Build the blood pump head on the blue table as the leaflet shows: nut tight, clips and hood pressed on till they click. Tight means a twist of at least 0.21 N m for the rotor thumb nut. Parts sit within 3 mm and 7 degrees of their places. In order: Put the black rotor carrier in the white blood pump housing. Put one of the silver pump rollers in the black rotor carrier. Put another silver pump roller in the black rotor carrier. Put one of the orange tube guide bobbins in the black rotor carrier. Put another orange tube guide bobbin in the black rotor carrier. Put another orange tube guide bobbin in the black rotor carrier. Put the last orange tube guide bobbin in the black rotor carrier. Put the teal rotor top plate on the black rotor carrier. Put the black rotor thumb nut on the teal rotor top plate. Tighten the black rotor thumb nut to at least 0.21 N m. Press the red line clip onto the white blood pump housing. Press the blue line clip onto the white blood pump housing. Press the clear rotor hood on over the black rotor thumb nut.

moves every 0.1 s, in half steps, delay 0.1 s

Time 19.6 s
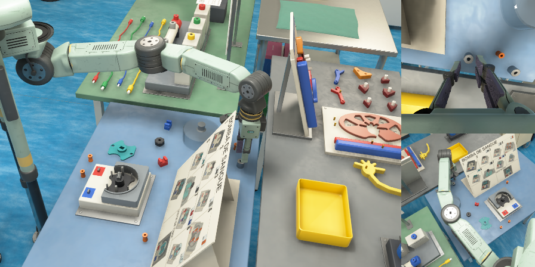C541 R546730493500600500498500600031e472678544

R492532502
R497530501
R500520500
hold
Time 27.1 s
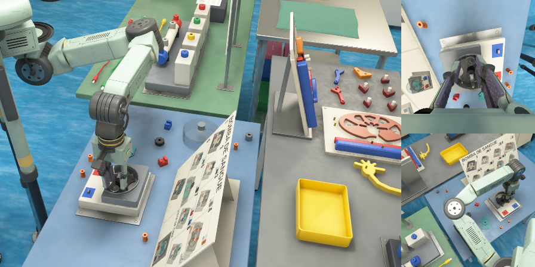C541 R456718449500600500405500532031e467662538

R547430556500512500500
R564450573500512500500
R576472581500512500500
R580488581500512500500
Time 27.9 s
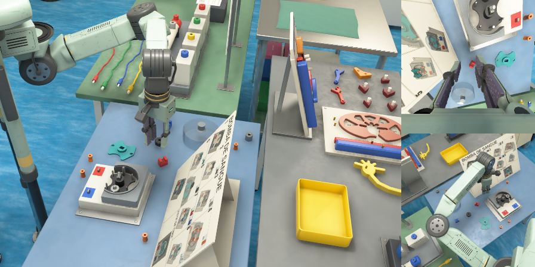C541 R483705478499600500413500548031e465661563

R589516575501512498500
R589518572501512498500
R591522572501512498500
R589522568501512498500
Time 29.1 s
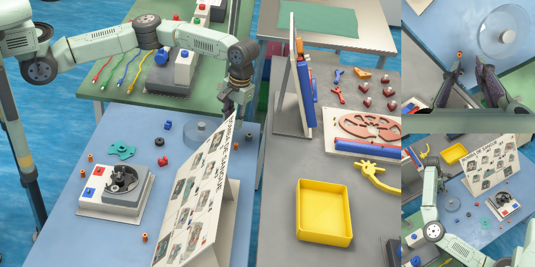C541 R540720519499600500429500570031e467674571

R576542535501510498500
R550544522499508497500
R524534507
R510516500
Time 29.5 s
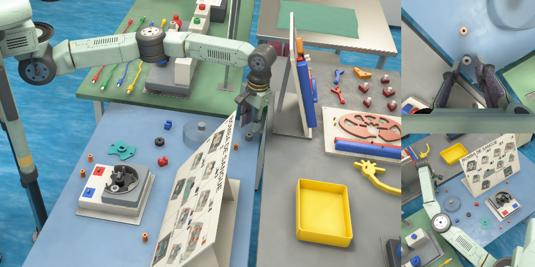C541 R553728526499600499433499575031e470679559

hold
R499500497501500498500
R500500500
hold
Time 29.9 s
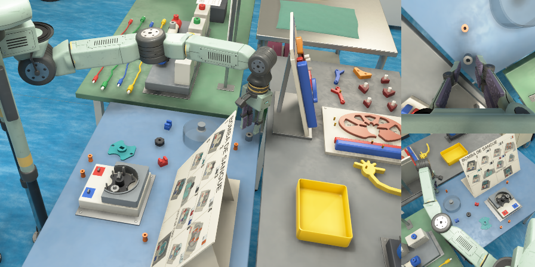C541 R554730525500600500434500575031e471680559

hold
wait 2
R498514496
R497526493500502500500
R498532496
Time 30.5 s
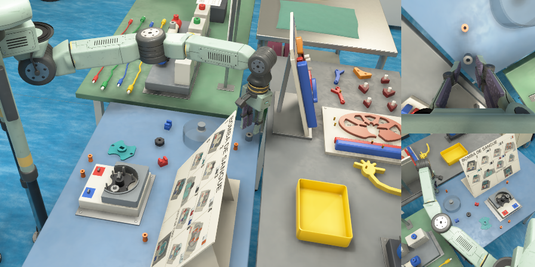C541 R554730525500600500434500575031e471680559

R498526499
R500516500
hold
R500502500
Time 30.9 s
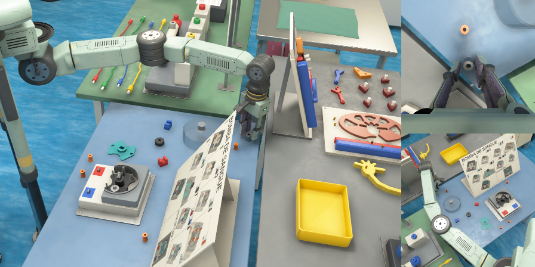C541 R553736525500600500434500575031e471682560

hold
R500500500500500500469
hold
hold
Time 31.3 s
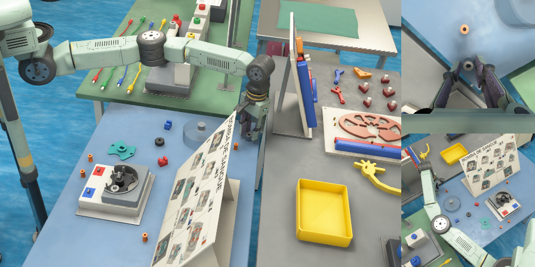C541 R553736525500600500434500575031e471683560

hold
hold
hold
hold
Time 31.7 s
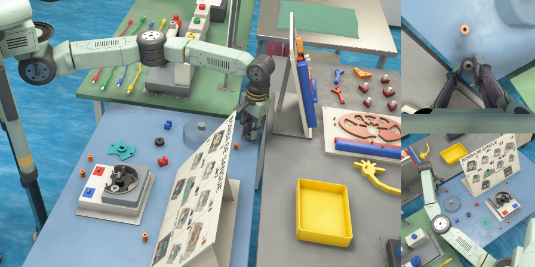C541 R553736524500600500434500575021e471683560

hold
R500496500
R498478499
R493456495
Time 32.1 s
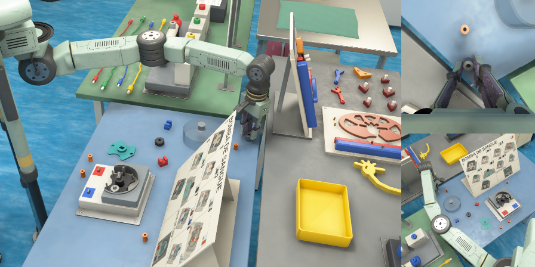C541 R553736525500600500434500575021e471682560

R471438482
R447432468
R424440455
R416452450
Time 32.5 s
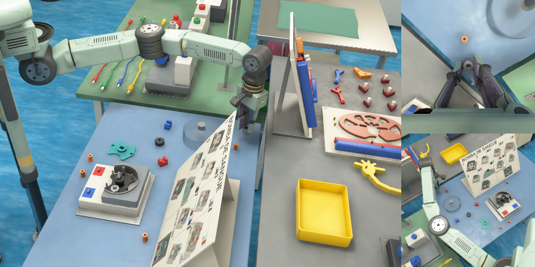C541 R548725521501600500434500575021e469677564

R409464445
R406468443
R405474440e492492519
R407478441
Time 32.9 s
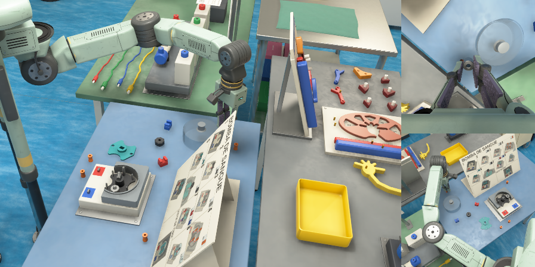C541 R530716510501600500434500575021e466672572

R404480439
R402482441
R402484441
R402486441
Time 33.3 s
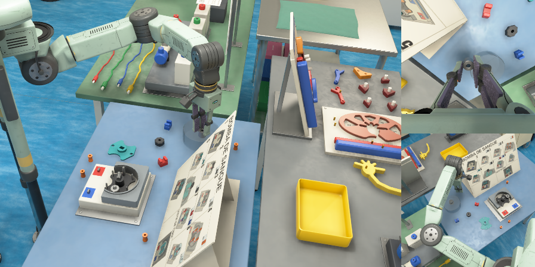C541 R511712499501600500434500575021e465670574

R405488440
R405490440
R404492439
R402492441
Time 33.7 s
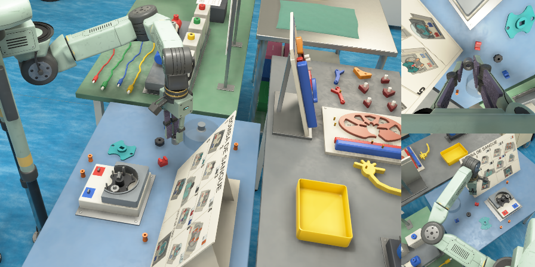C541 R491710487501600500434500575021e465667571

R401496440
R405498440
R409504442
R415510447
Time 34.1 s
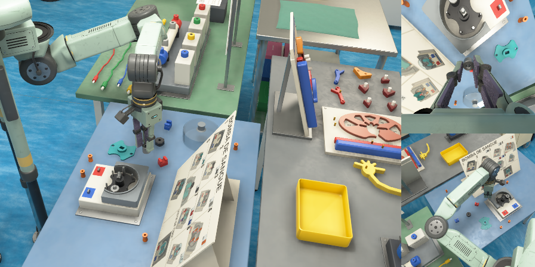C541 R471709475501600500434500575021e466663564

R438520463
R466528479
R488522492
R497510498
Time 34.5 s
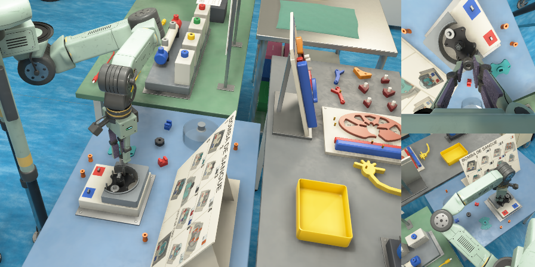C541 R458713467500600500434500575021e467662556

hold
hold
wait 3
R503502499
R504504498
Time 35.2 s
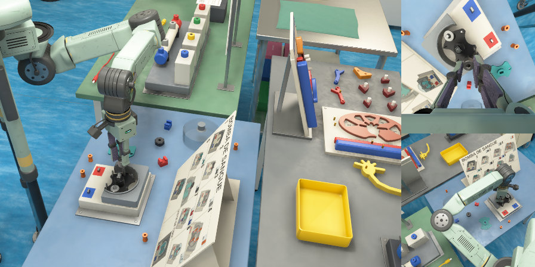C541 R458714467500600500434500575021e467663556

R503508499
R500510500
R500514500
R500516500
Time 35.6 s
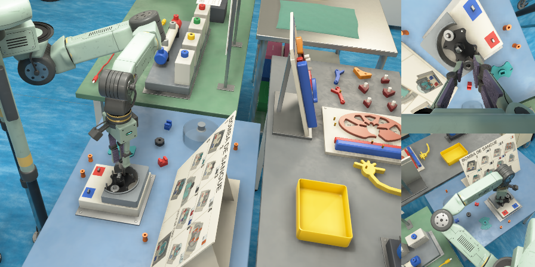C541 R458716467500600500434500575021e467664556

R500520500e506516499
R500520500
R500522500
R500520500
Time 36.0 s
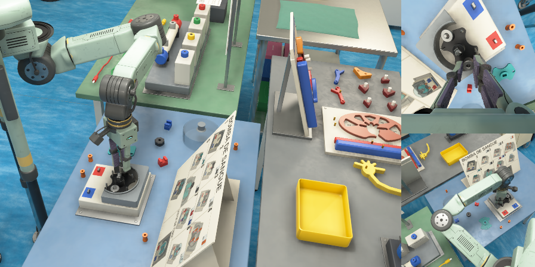C541 R458720466500600500434500575021e468666556

hold
hold
hold
R500500500500500500510
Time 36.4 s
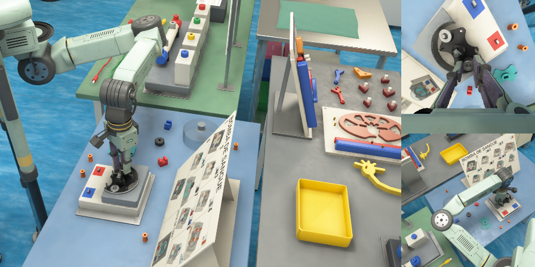C541 R458722467500600500434500575021e469668556

hold
hold
hold
R500496500
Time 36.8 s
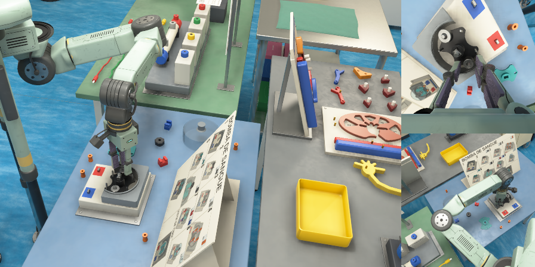C541 R458722467500600500434500575031e469668556

R500478500
R497458505500504500500
R483446522500510500500
R465450537500516500500
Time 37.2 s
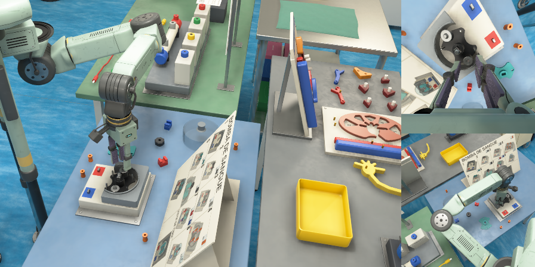C541 R458716467500600500436500577031e468666556

R440476549500520500500
R420508547502522501500
R407534533502524501500
R405548515502522501500
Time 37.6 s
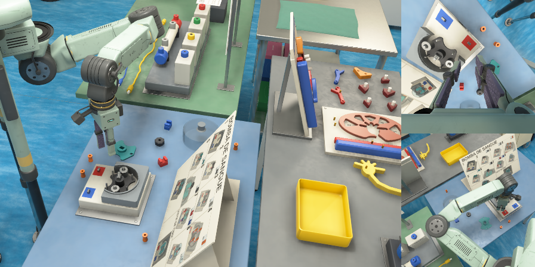C541 R444713477500600500447500585031e466663563

R410558497502522501500
R424562487502520501500
R450556485499516502500
R474546492499510502500
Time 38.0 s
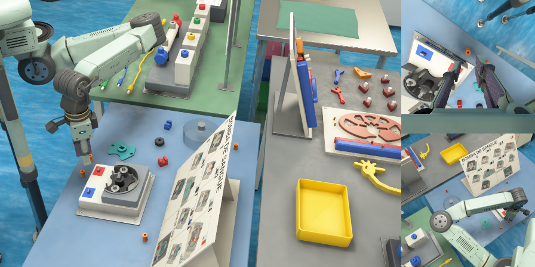C541 R428725476501600501460500592031e468666557

R492526497
R498510499
R501502498
hold
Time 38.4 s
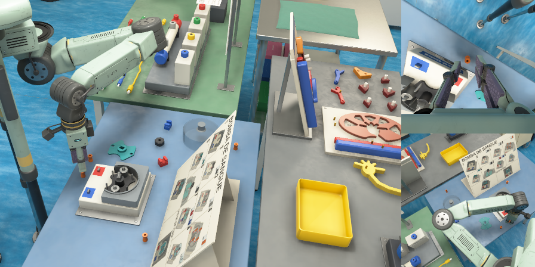C541 R426730475500600500463500593031e469668554

R500500500
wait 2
R501514498500500500489
R499526497500502500500
R499530497
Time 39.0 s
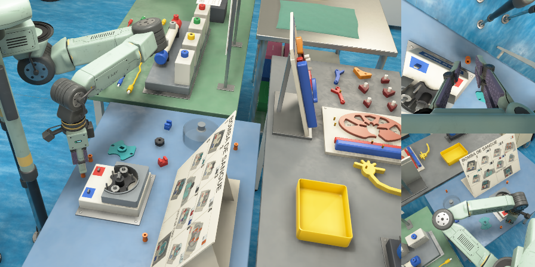C541 R426731475500600500463500593028e469669554

R498528499
R500516500
R500506500
hold
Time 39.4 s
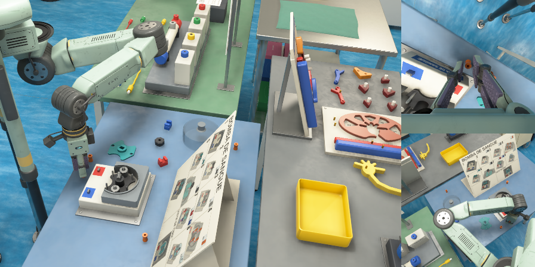C541 R426736475500600500464500593020e470671553

hold
R500500500500500500479
hold
hold
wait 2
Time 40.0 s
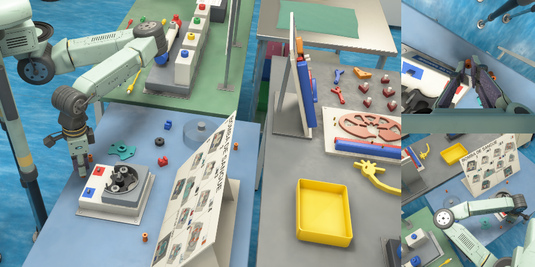C541 R426736475500600500464500593011e470671553

hold
hold
hold
R500490500
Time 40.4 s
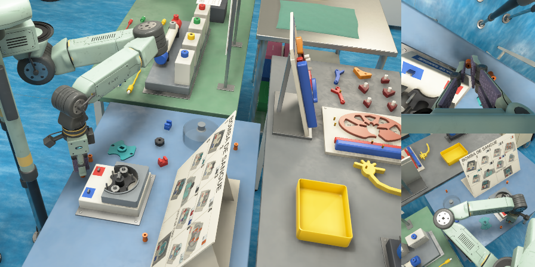C541 R426736475500600500464500593010e470671553

R501472498
R502448489500504500500
R505430472500508500500
R511424452500510500500
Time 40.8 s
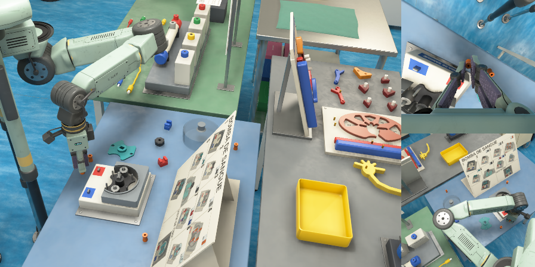C541 R426730474500600500465500594010e469669553

R522430435500510500500
R540442428500512500500
R559454431500512500500
R574472444500512500500
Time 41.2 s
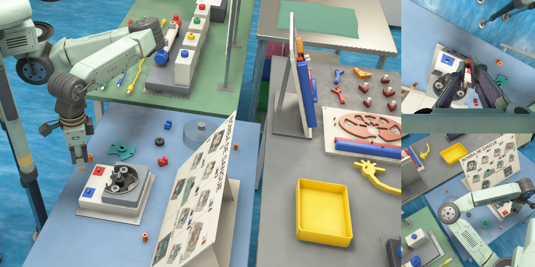C541 R430716462500600500472500596010e468663544

R585488461498510499500
R573508477499508497500
R544524492499506497500e507526500
R518526498e506522502
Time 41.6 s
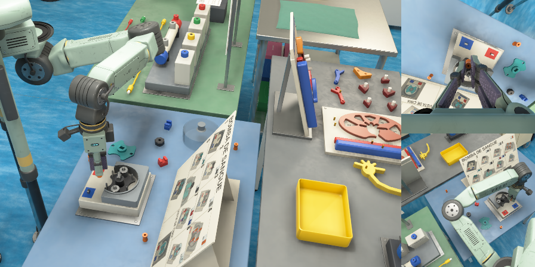C541 R446713453499600500479499598010e469665540

R507518500
R502506501
hold
hold
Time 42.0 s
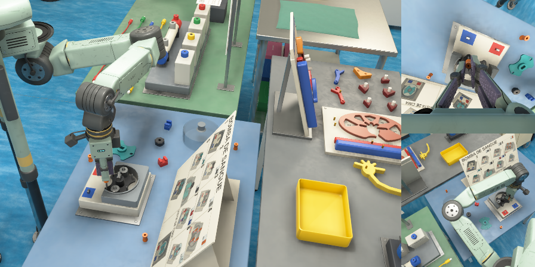C541 R448716453500600500480500598010e469668540

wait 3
R500502500
R501506498
R501508498
R500510500
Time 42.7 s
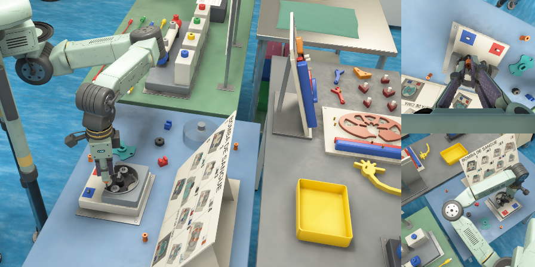C541 R448717453500600500480500598010e469668540

R500514500
R500516500
R500518500
R500516500
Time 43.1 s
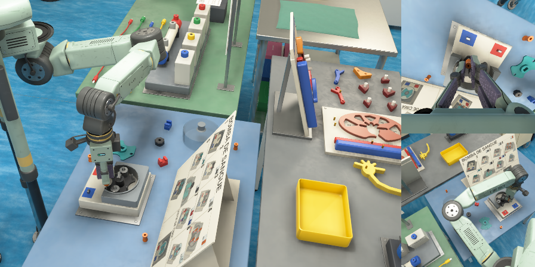C541 R448720453500600500480500598010e470669540

R500512500
hold
hold
hold
R500500500500500500510
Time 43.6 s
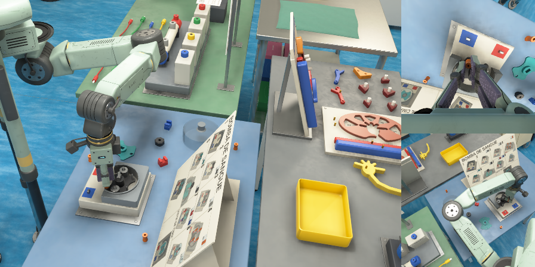C541 R448722453500600500480500598010e470670540

hold
hold
hold
R501488498
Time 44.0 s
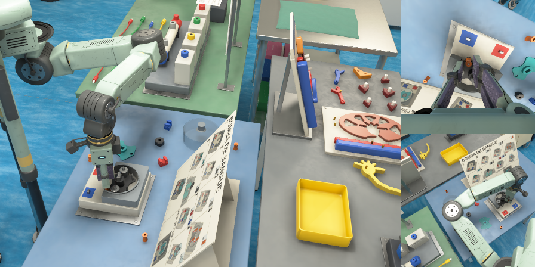C541 R448722453500600500480500598020e470670540

R501468496
R506458473
R517466439
R535484410
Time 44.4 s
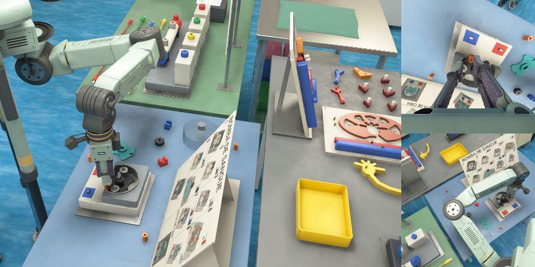C541 R449716450500600500480500598020e469668538

R552504402
R568520408
R579528420
R587538433498500499500
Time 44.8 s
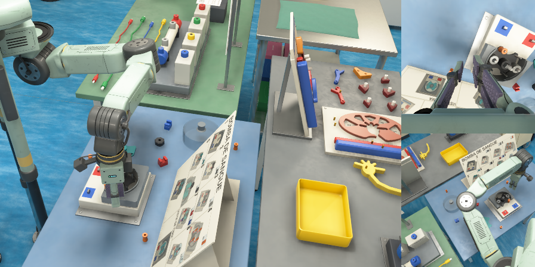C541 R460717431500600501480499598020e467668521

R588546449
R574550466
R548550482
R523538494
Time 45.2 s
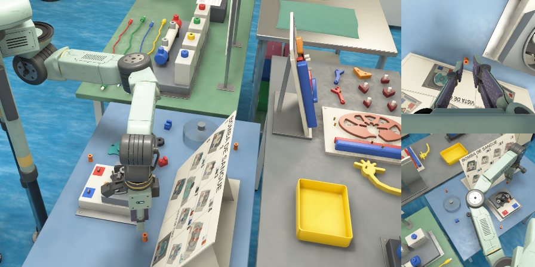C541 R476726421499600501480499598020e464674510

R508520498
R503506499
hold
hold
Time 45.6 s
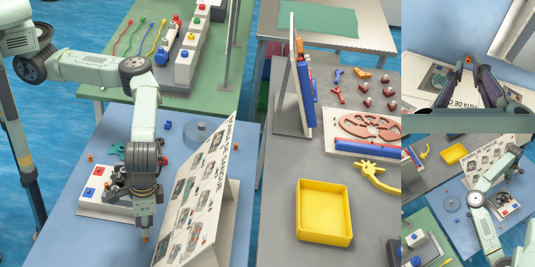C541 R478730420500600500480500598020e465676509

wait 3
R500514500
R500526500
R499532502
R499526502
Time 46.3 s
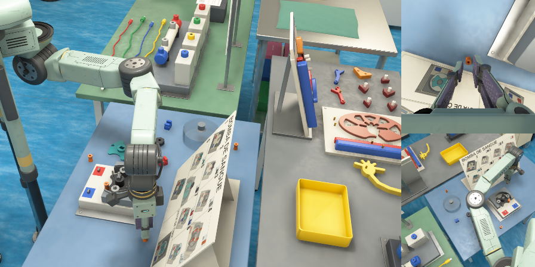C541 R478732421500600500480500598020e465678510

R500516500
hold
hold
hold
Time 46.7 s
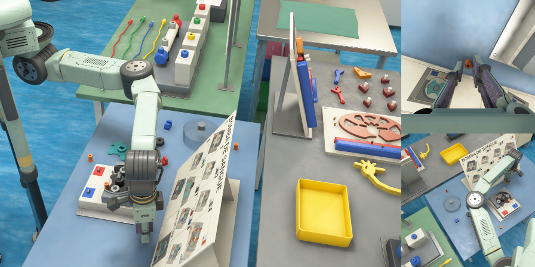C541 R478736421500600500480500598020e465679510

R500500500500500500479
hold
hold
hold
hold
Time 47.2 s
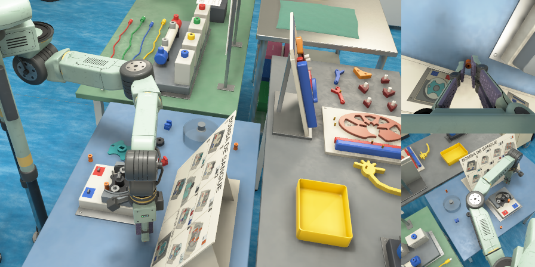C541 R478736421500600500480500598011e465679510

hold
hold
hold
R500490500500502500500
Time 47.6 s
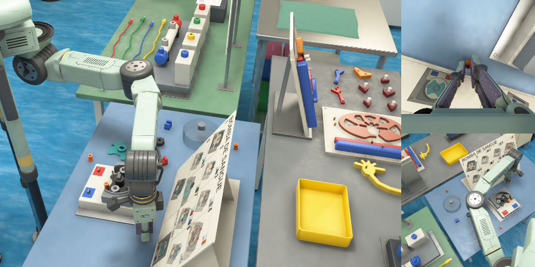C541 R478736421500600500480500598010e465679510

R500470500500504500500
R496444509500512500500
R490424522500522500500
R479420541500530500500
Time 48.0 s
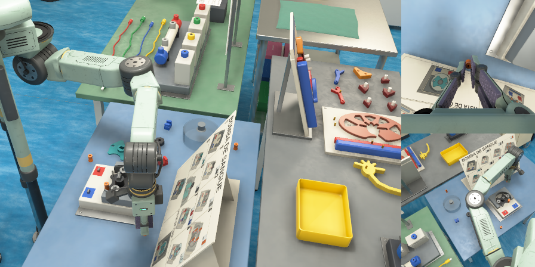C541 R477728422500600500486500599010e465677510

R469428559502532501500
R463442576502534501500
R459456586502534501500
R457474587502534501500
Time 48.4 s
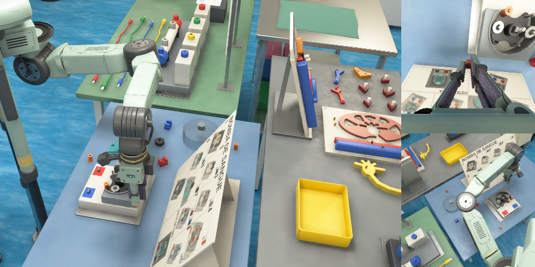C541 R471714435501600500509500600010e467669522

R456490586502532501500
R467510567502526504500
R480526540502518504500
R492528516
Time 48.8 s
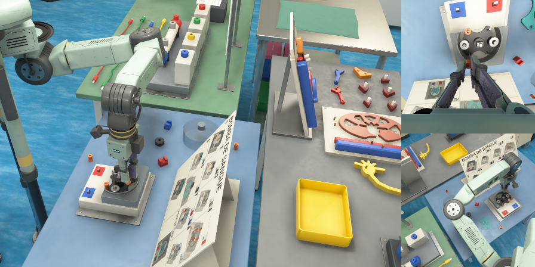C541 R463713450501600500530500596010e469668538

R497518505500504500500
R499506502
R500502500500500500500
hold
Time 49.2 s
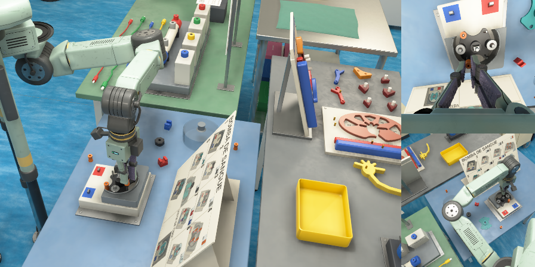C541 R462716451500600500532500595010e470670540

hold
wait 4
R499502497
R498504496
R498508496
